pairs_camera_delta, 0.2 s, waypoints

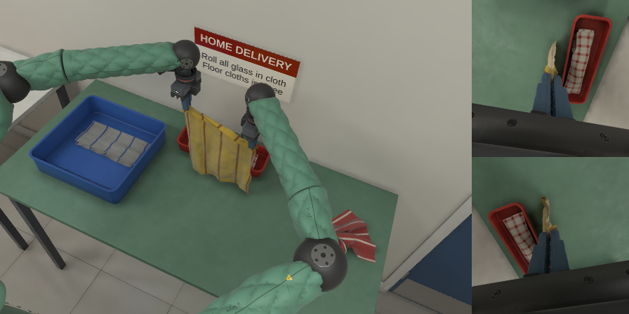R 55 -42 1280, -7 62 78, -47 67 -58, 4. L -166 -174 1308, -8 62 78, 46 -67 58, 3. Camera 2140, 8 -62 -78

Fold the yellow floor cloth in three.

R: position x=-9 y=+21 z=-2 rotation rx=-0.2 ry=+0.1 rz=+0.0 grip=+1 | L: position x=-10 y=+20 z=-2 rotation rx=-0.1 ry=+0.0 rz=+0.1 grip=+1
